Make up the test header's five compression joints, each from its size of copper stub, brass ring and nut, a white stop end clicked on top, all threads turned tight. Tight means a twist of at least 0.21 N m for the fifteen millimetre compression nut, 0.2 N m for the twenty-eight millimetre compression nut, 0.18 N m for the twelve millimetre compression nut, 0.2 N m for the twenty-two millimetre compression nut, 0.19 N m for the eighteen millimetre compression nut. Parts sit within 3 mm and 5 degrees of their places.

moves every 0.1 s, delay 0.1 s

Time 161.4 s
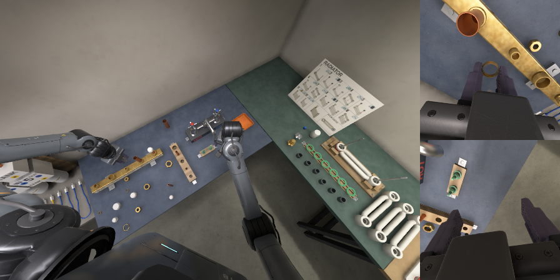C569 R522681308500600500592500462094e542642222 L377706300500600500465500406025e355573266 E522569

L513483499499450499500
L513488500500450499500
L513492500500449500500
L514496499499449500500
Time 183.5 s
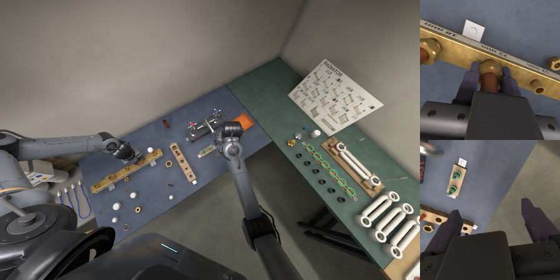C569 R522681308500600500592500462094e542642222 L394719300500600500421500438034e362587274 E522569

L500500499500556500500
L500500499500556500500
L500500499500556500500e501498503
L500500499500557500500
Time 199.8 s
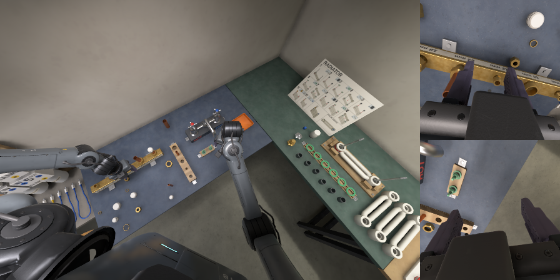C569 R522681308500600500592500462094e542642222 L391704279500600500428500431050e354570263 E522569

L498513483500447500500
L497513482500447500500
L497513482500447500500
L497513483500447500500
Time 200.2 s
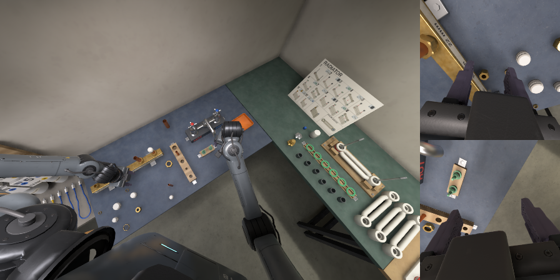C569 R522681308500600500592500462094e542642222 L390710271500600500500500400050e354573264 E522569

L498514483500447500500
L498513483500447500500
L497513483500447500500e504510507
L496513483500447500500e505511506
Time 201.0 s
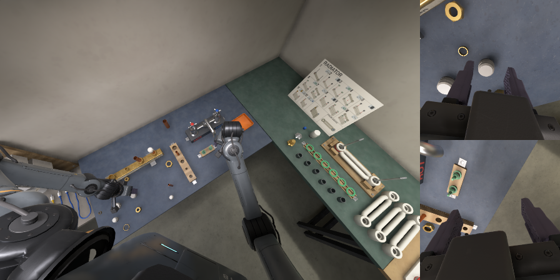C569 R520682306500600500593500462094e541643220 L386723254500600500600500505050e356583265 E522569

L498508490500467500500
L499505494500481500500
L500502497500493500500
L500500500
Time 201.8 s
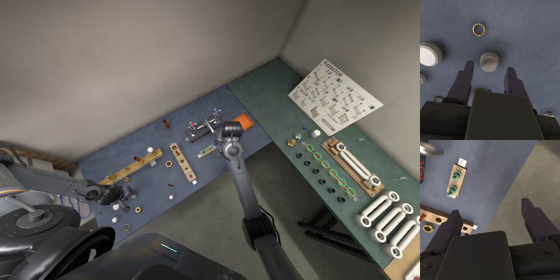C569 R520682307500600500593500462094e541643220 L385727249500600500584500554050e357587265 E522569

L499515500
L500519500
L500517500
L500512500
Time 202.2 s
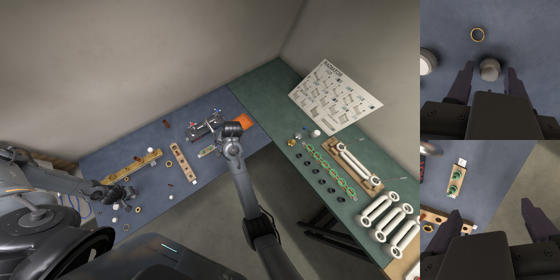C569 R520682306500600500593500462094e541643220 L385734250500600500584500554050e360593267 E522569

L500506499
hold
L500500500
L500500500499500499460
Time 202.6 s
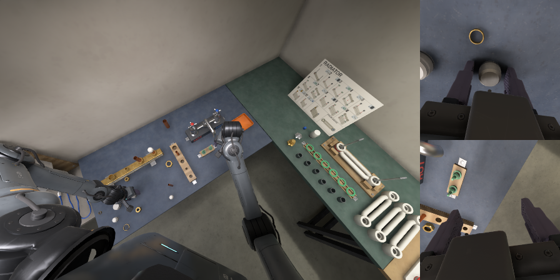C569 R520682307500600500593500462094e541643220 L385736249500600500584500554050e361596267 E522569

L500500500499500499460
L500500501500500500460
L500500500
L500500499500500500460
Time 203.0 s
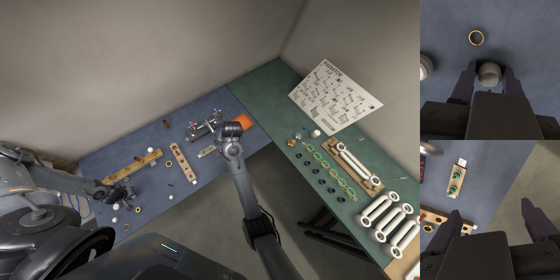C569 R520682307500600500593500462094e541643220 L385736250500600500584500554036e361595267 E522569

L500500499500500500490
L500500500500500500490
L501500500500500500490
hold
L500500500
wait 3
L500491501
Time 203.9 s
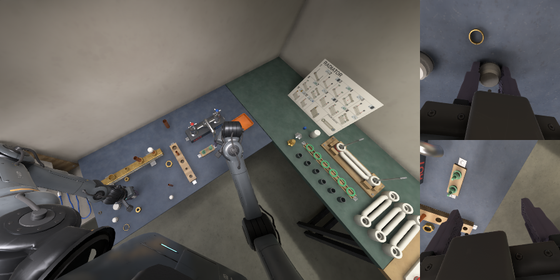C569 R520682307500600500593500462094e541643220 L385736249500600500584500554032e361595267 E522569

L500481504
L501471516500501500500
L504463528500502500500
L506457538500502500500
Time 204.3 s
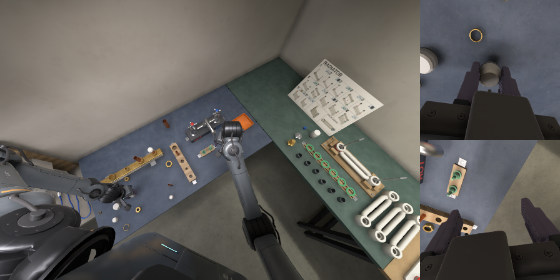C569 R520682306500600500593500462094e541643220 L385729252500600500585500553032e358588266 E522569

L506455541500503500500
L506454543500503500500
L506456544500502500500
L507465549500503500500
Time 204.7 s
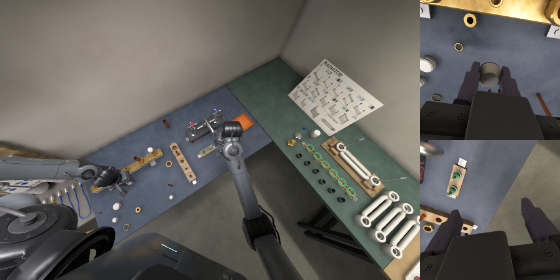C569 R520682307500600500593500462094e541643220 L388709270500600500587500550032e353572261 E522569

L508475553500503500500
L508487550500503500500
L507497542
L505502529500501500500
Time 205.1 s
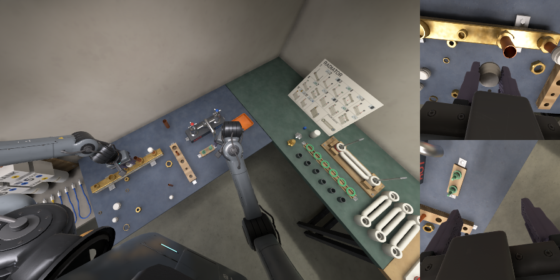C569 R520682307500600500593500462094e541643220 L391697291500600500589499546032e353569262 E522569

L503503517500501501500
L501502508
hold
hold
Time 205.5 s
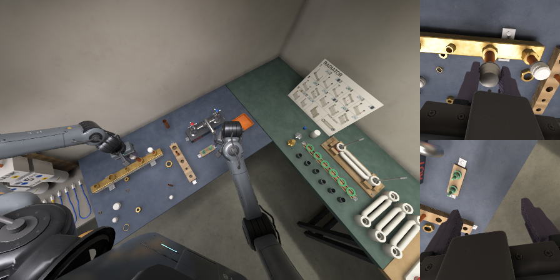C569 R520682307500600500593500462094e541643220 L393698300500600500590500544032e355573266 E522569

hold
L500501499
L500503498
L501505497
L501505497
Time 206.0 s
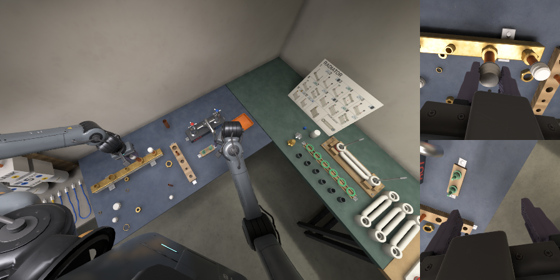C569 R520682307500600500593500462094e541643220 L393699300500600500590500545032e355574266 E522569

L501505497
L501505499
L500504500500500499500
L500503500
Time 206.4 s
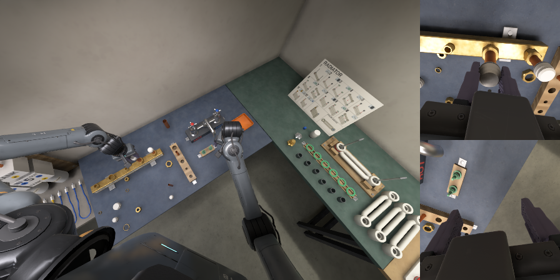C569 R520682306500600500593500462094e541643220 L393701299500600500590500545032e356575267 E522569

L500504500
L501505500
L500505500
L499505500
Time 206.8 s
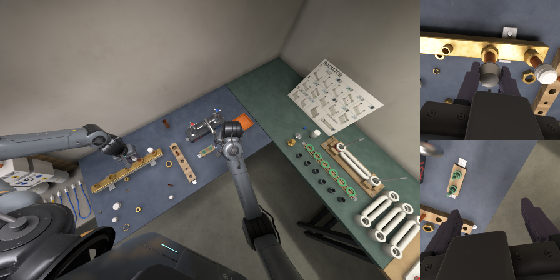C569 R520682307500600500593500462094e541643220 L393703299501600500590500545032e356576267 E522569

L500505500
L501505500
L500505500
L500504500
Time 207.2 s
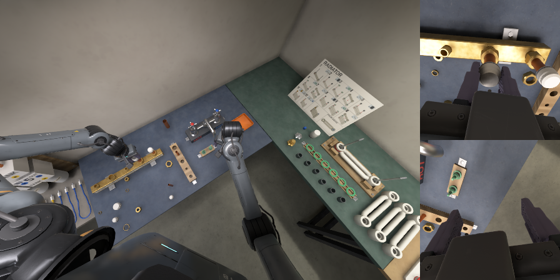C569 R520682307500600500593500462094e541643220 L393705299501600500590500545032e357577268 E522569

L500503500
L500500500
hold
hold
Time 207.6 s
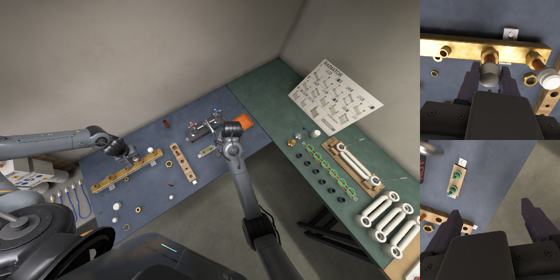C569 R520682307500600500593500462094e541643220 L393706299500600500590500545032e357577268 E522569

hold
hold
hold
L500500500500500500510
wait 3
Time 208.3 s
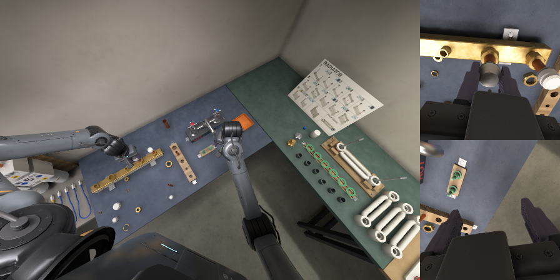C569 R520682307500600500593500462094e541643220 L393706299500600500590500545039e357577268 E522569

L500496500
L500489499
L500486499
L500487500
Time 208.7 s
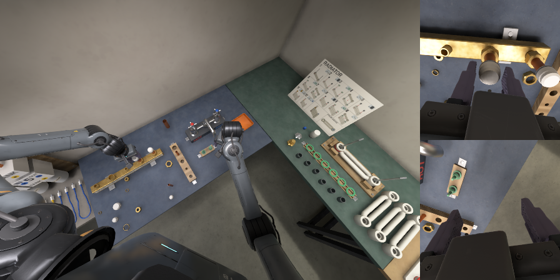C569 R520682307500600500593500462094e541643220 L393703299500600500590500545042e356576268 E522569

L500491500
hold
hold
L500500500500500500460
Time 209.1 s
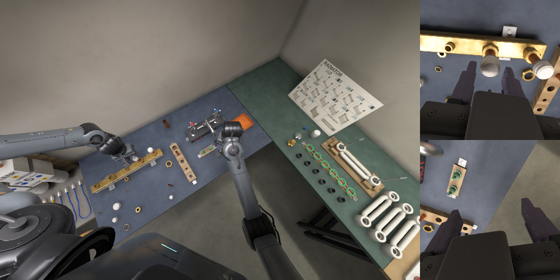C569 R520682307500600500593500462094e541643220 L393699299500600500590500545042e355574266 E522569

L500500500500500500460
L500500500500500500460
L500500500500500500461
hold
hold
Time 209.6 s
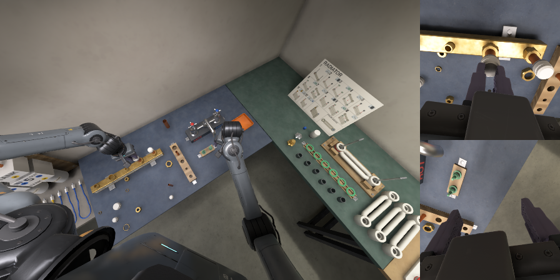C569 R520682307500600500593500462094e541643220 L393699299500600500590500544010e355574266 E522569

hold
L500503500
L500507500
L501509499
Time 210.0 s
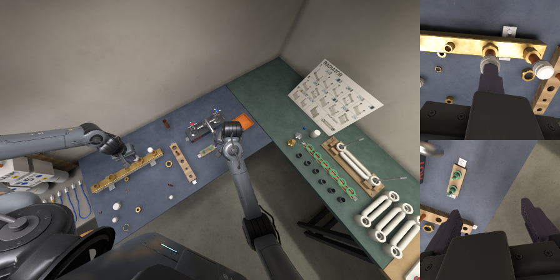C569 R520682307500600500593500462094e541643220 L393700299500600500590500544000e355574266 E522569

L501511499
L501514498
L502517497
hold
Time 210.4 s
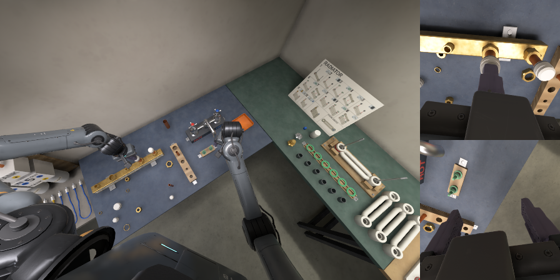C569 R520682307500600500593500462094e541643220 L393701298500600500590500544000e356575267 E522569

hold
hold
L502508498
L501498497500500500540
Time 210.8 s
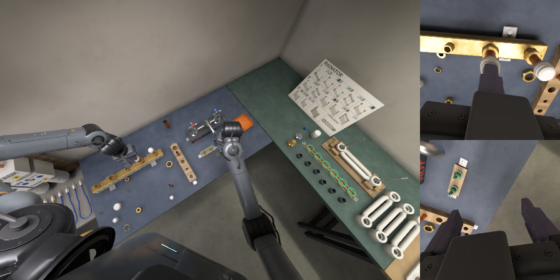C569 R520682307500600500593500462094e541643220 L393701298500600500590500545000e356575267 E522569

L498486494500500500540
L491477490500499500540
L480487479500497500540
L472504466500496500537
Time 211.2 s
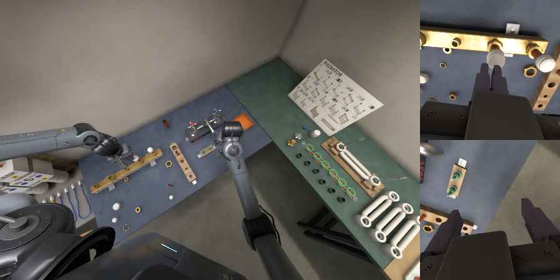C569 R522681308500600500592500462094e542642222 L392694297500600500589500545015e355570265 E522569

L469521460500496500500
L469533462500496500500
L475545470500497500500
L482552477500498500500
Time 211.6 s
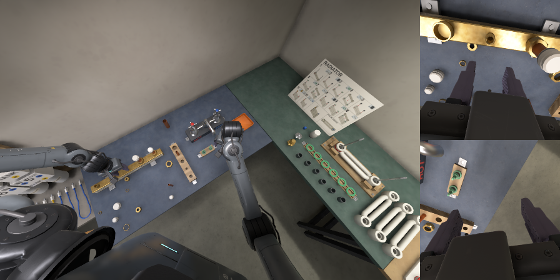C569 R522681308500600500592500462094e542642222 L378705281500600500586500551044e353566260 E522569

L488548483
L490540487500498500500
L492527492
L495516495
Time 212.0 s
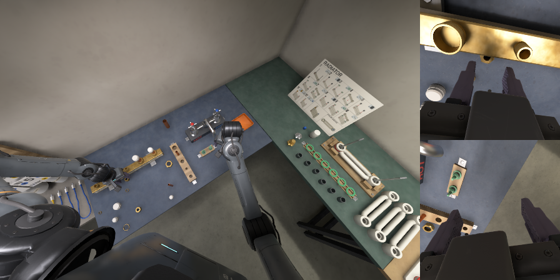C569 R520682307500600500593500462094e541643220 L372725272500600499585500553044e355580264 E522569

L498507498
hold
hold
L500505501
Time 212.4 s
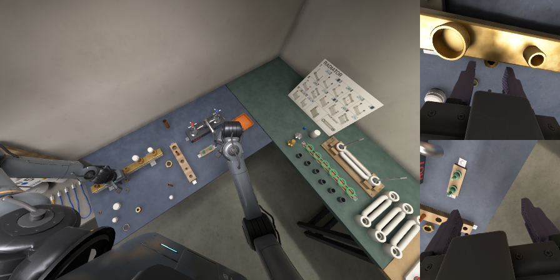C569 R520682307500600500593500462094e541643220 L371728271500600500585500553044e356584265 E522569

L500511501
L501515500
L501517500e508515507
L500514500
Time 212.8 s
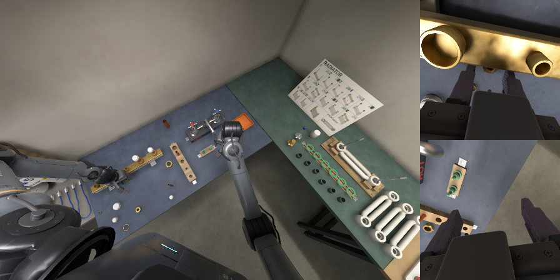C569 R520682307500600500593500462094e541643220 L371733271500600500585500553044e358588266 E522569

L500509501
L499504499
hold
hold
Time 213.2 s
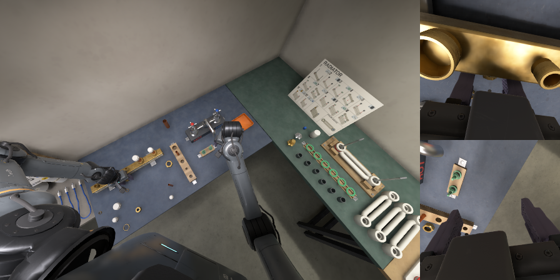C569 R520682307500600500593500462094e541643220 L371736271500600500585500553044e360592268 E522569

L500500500500500500460
L500500500500500500460
L500500500500500500460
L500500500500500500462
hold
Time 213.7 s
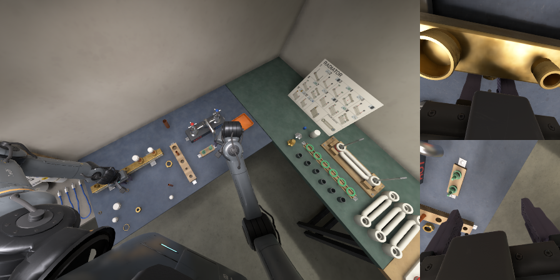C569 R520682307500600500593500462094e541643220 L371736271500600500585500553028e360592268 E522569

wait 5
L500490500
L500479500
L499468501
L501464500
